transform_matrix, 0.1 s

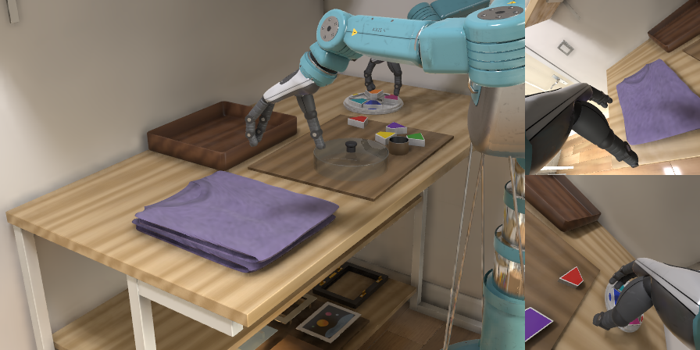R 404 -381 97, 0 -1 -100, 94 -34 0, 64, tips 15 7 125, 22 86 125, 4 86 125. L 429 390 233, 0 0 -100, -100 0 0, 96, tips 15 12 123, 21 -106 124, 4 -106 125. Base. Camera 55 1531 698, 32 -86 -40, -94 -33 -4
right matrix: 0.338 0.941 0.000 0.404 0.941 -0.338 -0.005 -0.381 -0.005 0.001 -1.000 0.097; gripper: 0.064; thumb: 0.015 0.007 0.125; index: 0.022 0.086 0.125; middle: 0.004 0.086 0.125
left matrix: 0.001 -1.000 0.000 0.429 -1.000 -0.001 0.000 0.390 0.000 0.000 -1.000 0.233; gripper: 0.096; thumb: 0.015 0.012 0.123; index: 0.021 -0.106 0.124; middle: 0.004 -0.106 0.125
base: 0.000 0.000 0.000

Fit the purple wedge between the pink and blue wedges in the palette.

right matrix: 0.013 1.000 0.000 0.391 1.000 -0.013 0.005 -0.354 0.005 -0.001 -1.000 0.096; gripper: 0.065; thumb: 0.015 0.006 0.125; middle: 0.004 0.087 0.125
left matrix: 0.000 -1.000 0.000 0.430 -1.000 0.000 0.000 0.390 0.000 0.000 -1.000 0.234
